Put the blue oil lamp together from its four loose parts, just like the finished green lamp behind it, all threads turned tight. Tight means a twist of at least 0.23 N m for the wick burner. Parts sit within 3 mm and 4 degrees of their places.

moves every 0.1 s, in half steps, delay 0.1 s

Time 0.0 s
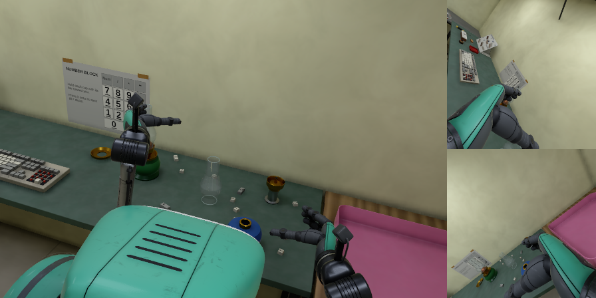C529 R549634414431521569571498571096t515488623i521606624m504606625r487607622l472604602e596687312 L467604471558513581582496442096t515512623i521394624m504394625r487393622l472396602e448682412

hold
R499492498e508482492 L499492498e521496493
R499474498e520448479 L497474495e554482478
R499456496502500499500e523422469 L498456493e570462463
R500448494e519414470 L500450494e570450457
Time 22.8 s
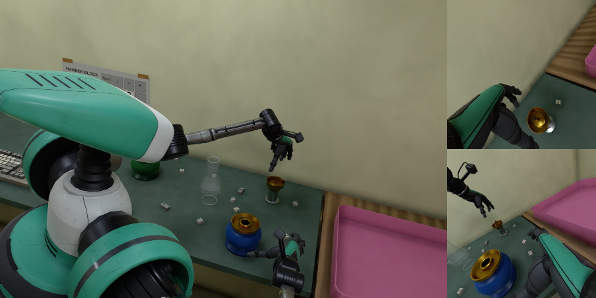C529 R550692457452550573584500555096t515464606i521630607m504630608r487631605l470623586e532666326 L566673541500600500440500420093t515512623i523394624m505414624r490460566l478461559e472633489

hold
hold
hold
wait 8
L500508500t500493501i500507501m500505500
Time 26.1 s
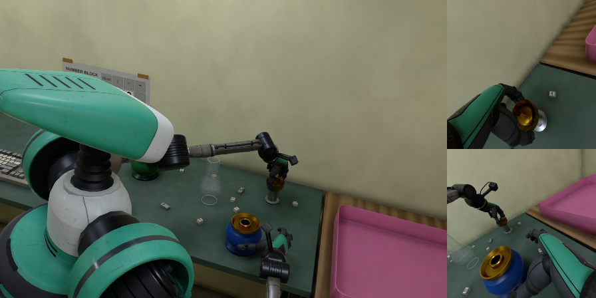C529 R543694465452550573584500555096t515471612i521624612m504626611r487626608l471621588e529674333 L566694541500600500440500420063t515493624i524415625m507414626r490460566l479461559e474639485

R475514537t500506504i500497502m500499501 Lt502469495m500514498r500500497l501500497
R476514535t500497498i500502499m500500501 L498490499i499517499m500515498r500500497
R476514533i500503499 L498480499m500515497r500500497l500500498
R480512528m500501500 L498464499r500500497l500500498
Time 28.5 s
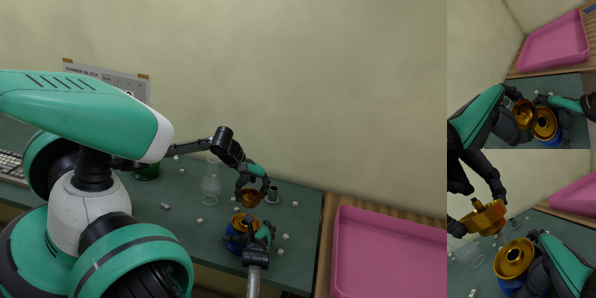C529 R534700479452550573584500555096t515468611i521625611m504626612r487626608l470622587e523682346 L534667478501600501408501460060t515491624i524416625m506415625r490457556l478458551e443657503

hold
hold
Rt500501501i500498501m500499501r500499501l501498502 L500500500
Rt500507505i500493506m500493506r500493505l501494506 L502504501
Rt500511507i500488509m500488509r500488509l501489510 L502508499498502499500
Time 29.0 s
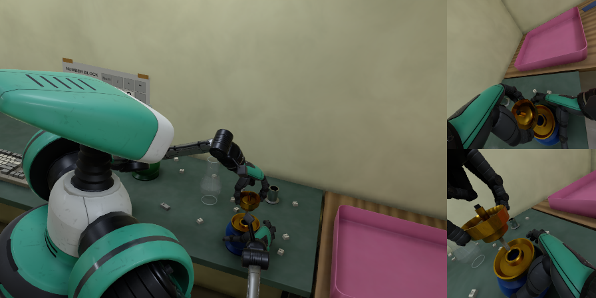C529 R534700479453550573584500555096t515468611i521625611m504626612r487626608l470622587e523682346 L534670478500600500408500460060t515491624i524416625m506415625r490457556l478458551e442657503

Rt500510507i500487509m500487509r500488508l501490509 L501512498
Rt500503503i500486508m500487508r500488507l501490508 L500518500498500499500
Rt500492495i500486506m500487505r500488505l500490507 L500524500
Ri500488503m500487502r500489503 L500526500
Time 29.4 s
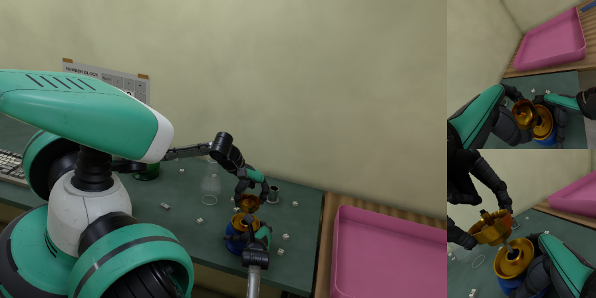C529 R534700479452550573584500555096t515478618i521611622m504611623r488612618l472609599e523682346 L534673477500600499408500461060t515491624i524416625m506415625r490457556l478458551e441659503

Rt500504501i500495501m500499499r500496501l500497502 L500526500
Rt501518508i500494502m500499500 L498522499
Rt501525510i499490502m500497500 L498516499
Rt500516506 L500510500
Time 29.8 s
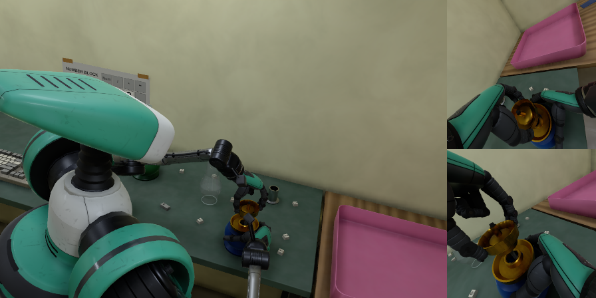C529 R534700479452550573584500555096t515475616i521603625m504605625r488603621l472602603e523682346 L534679478500600498408499461060t515491624i524416625m506415625r490457556l478458551e439661502

Rt499515505i499483504m500490502r500496500l500497501 L500506500
Rt499515504 L500502500
Rt499516505i499482504m500489502r500495501l500498501
Rt498517505i499480504r500495501
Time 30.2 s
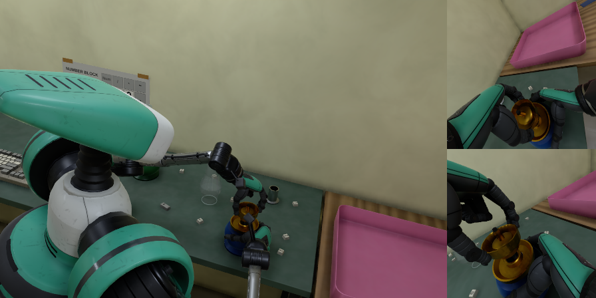C529 R534699479453550573584500555096t516481618i522603625m504603626r487602621l472600604e523682346 L534680477500600498408500461060t515491624i524416625m506415625r490457556l478458551e439661502

hold
L500500500
L498502499
Rt497516505m501491500r501496501 L496504499
L496506501498500501500
L496506501
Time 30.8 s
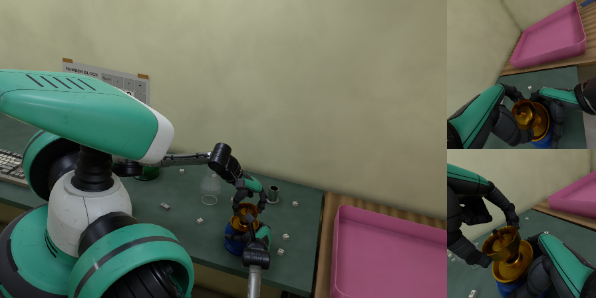C529 R534699479453550573584500555096t516480618i522602626m504603626r487600622l472599605e523682346 L534681477500600498408500461060t515491624i524416625m506415625r490457556l478458551e438662502

L496508501
Rt497517505r501498500 L498508499
L500508500
L500506500
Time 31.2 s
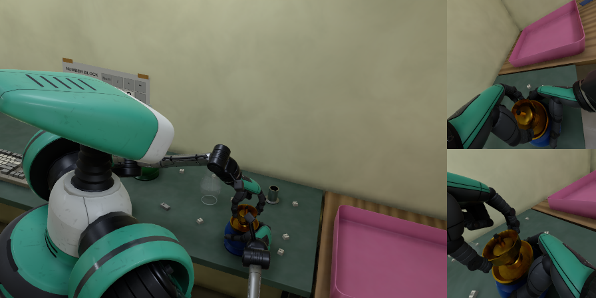C529 R535699479453550573584500555096t515479617i522600626m504602626r487600622l472599605e523682346 L533682477500600497408499461060t515491624i524416625m506415625r490457556l478458551e437662502

Rt497514505i497485503r501496501
L500502500t501468494m501513498
Rt497513504i497482503m501490501
Ri497481503m501491501r502497500
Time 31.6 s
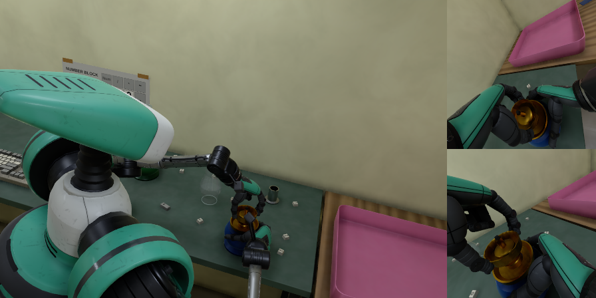C529 R534699479452549573584500555096t515480618i522601626m504602626r487600622l472599605e523682346 L533683477500600497408499461060t515491624i524416625m506415625r490457556l478458551e437663502

L500502500500504500500
L500502500500524500500
L500502500500548500500
Rt497513504r502496501 L500502500500572500500
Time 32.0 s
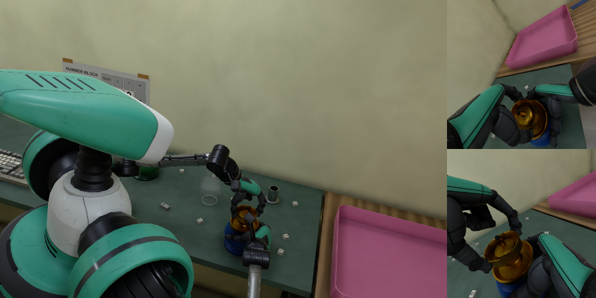C529 R534699479453550573584500555096t515480618i522600626m504602626r487600622l472599605e523682346 L533683477500600498404499472060t514491624i524416625m507415625r490457556l478458551e436662503

L500504500501588498500
L502504501501596498500
L502504499501596498500t503468495
L502504499501596498500
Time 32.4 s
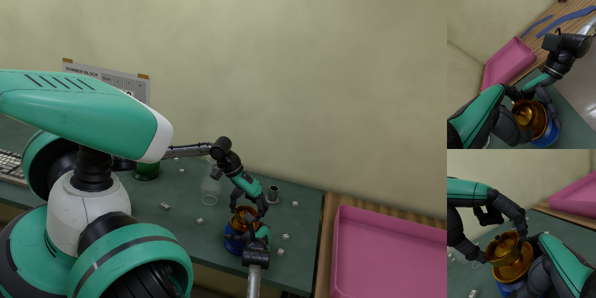C529 R534699479453550573584500554096t515480618i522600626m504603626r487600622l472599605e523682346 L533683477499600498404499527060t514491624i524416625m507415625r490457556l478458551e433659505

L502504499499598498500
L501506496499598498500
L501506496501598498500
L502506494500598500500
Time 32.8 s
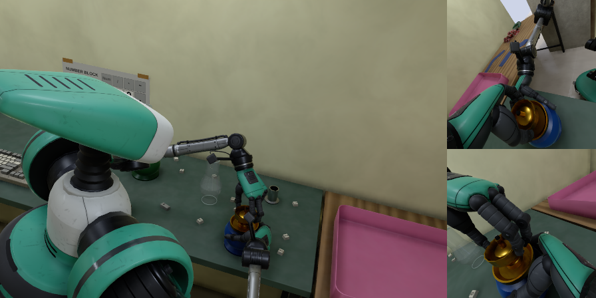C529 R534699479453550573584500554096t515481618i522600626m504603626r487600622l472599605e523682346 L532683477500600498453501588060t515492624i524417625m507416625r490457556l478458551e443656503

L502506494498596499500
L502506494498584499500
L500506494500566500500e553466473
Rt498513504i497481503m501490501 L500506494500540500500
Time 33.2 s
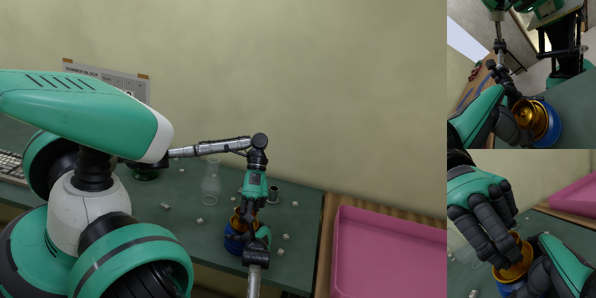C529 R534699479453550573584500554096t515480618i522600626m504602626r487600622l472599605e523682346 L533683477500600498515502599061t516493624i524418625m507417625r490457556l478458551e459650497

Lt502467495i498513499m499510499
hold
hold
L500500500500500500500
hold
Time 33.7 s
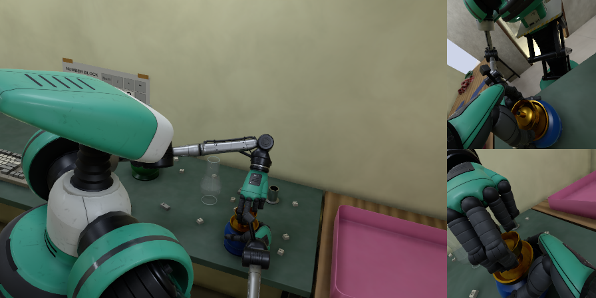C529 R534699479453550573584500555096t515480618i522600626m504602626r487600622l472599605e523681346 L532683477500600498527502596061t516493624i523418625m506417625r490457556l478458551e462647495

Lt501466494m500511498
hold
L500500500
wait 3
L500500500
hold
hold
Rt499513504i496481502m501491500
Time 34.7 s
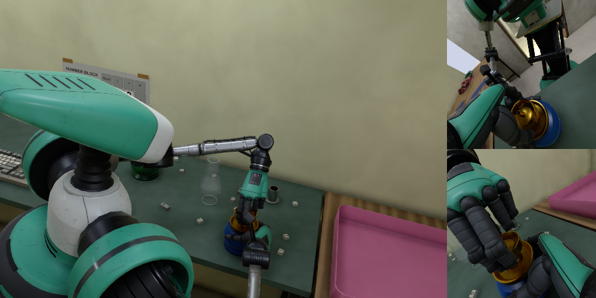C529 R534699479452550573584500555096t515480618i522600626m504602626r487600622l472599605e523681346 L532683478500600499526501596061t515492624i523416625m506416626r490457556l478458551e462647495

Lt500474496i499512499m501510498
L501504496t500490500i500504500m500504500
L502506492498500499500t500501500i500499500m500499500e500498500
L502506492498498501500t500501500e499494504
L502506494499494502500t499500500i500497500m500497500e494496507
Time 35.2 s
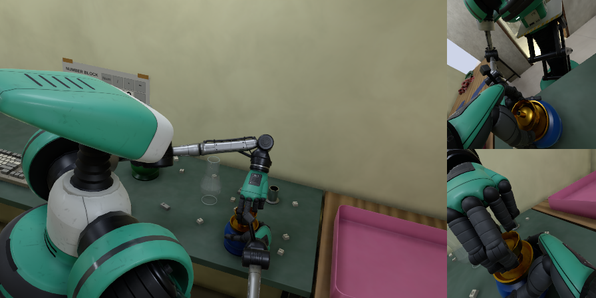C529 R534699479452550573584500555096t516481618i522599626m504602626r487600622l472599605e523681346 L532683477500600498526502596065t516496624i523416625m506416626r490457556l478458551e462646495

L501502498500474500500t499499500i500497500m500497500e477506516
L502498501500448500500t500502500i500495500m500495500r500500501l500500501
L499500502498422499500t500505500i500491500m500491500r500502504l500502504
L501500502498404499500t501505500i500493500m500494500r500501503l500501503
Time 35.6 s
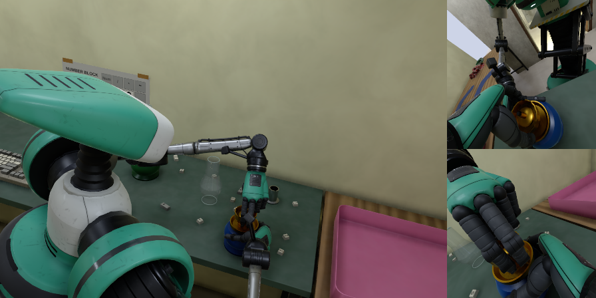C529 R534699479452549573584500555096t516481618i522599626m504602626r487600622l472599605e523681346 L533684477499600498499502600073t515499624i523411625m506411626r490457557l478458551e457647499

L501498504498396501500t500503500r500502506l501502505
L501498504498394501500t500499500l500500503
L501498502498394499500r500500504l500500502
L501498502498394499500r500500502l500500502
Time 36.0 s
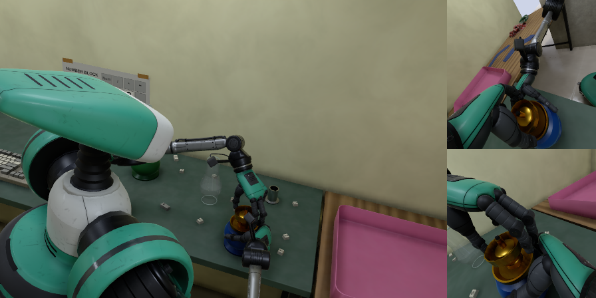C529 R534699479452549573584500555096t516481618i522599626m504602626r487600622l472599605e523681346 L533684477499600498430500571081t515502624i523406625m506406626r490460563l478460557e440653506

L499498502500396500500r500500502
L500498500500396500500r500500502
L502498501500394500500l501500501
L501500502499394502500r500500501
